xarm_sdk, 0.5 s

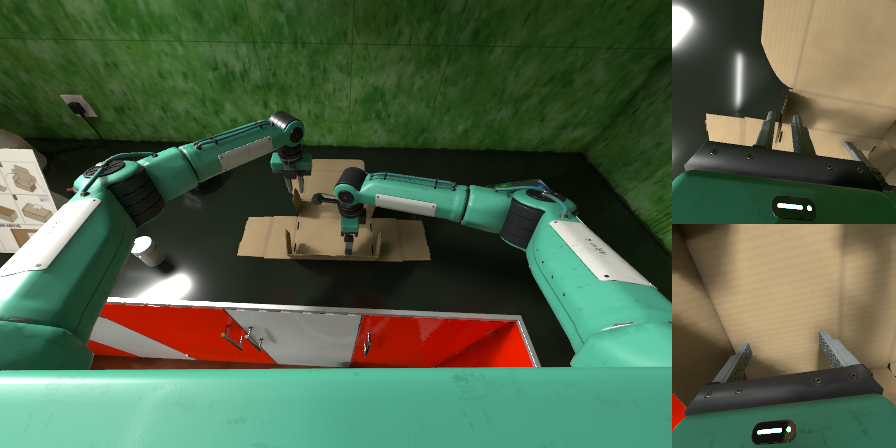R 582 -41 15, 0 0 -100, 100 -4 0, 100. L 718 124 83, 0 1 -100, -3 -100 -1, 24. Base. Head 0 52. Camera 130 0 653, 62 0 -79, -1 -100 0
right.set_servo_cartesian([581.5, -40.8, 14.8, 179.9, 0.0, 87.6])
right.set_gripper_position(773)
left.set_servo_cartesian([718.3, 123.7, 83.3, -179.7, 0.1, -1.6])
left.set_gripper_position(185)
base.move(0.0, 0.0, 0.0)
head.move(-0.3, 51.9)

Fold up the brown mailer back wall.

right.set_servo_cartesian([581.4, -41.7, 5.8, 179.5, 0.1, 87.8])
right.set_gripper_position(774)
left.set_servo_cartesian([718.1, 123.2, 57.3, -179.7, -0.2, -1.6])
left.set_gripper_position(139)
